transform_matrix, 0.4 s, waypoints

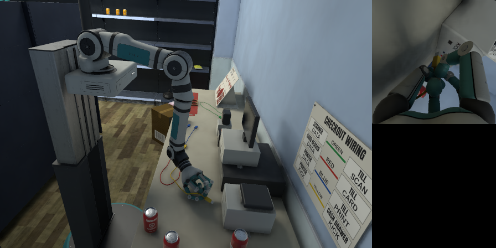R 563 -232 44, 59 -70 -40, -6 -54 84, 23, tips 0 23 112, 19 -10 106, 7 9 132, 14 -19 76, -8 -3 132. Base. Camera 507 -940 760, -5 88 -46, 99 9 5
matrix: 0.803 -0.065 0.593 0.563 0.472 -0.539 -0.698 -0.232 0.364 0.840 -0.402 0.044; gripper: 0.023; thumb: 0.000 0.023 0.112; index: 0.019 -0.010 0.106; middle: 0.007 0.009 0.132; ring: 0.014 -0.019 0.076; little: -0.008 -0.003 0.132
base: 0.000 0.000 0.000

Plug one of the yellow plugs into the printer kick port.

matrix: 0.885 -0.028 0.464 0.554 0.352 -0.614 -0.707 -0.226 0.304 0.789 -0.533 0.038; thumb: 0.000 0.025 0.109; index: 0.019 -0.010 0.105; middle: 0.007 0.008 0.132; ring: 0.014 -0.019 0.081; little: -0.007 -0.003 0.132
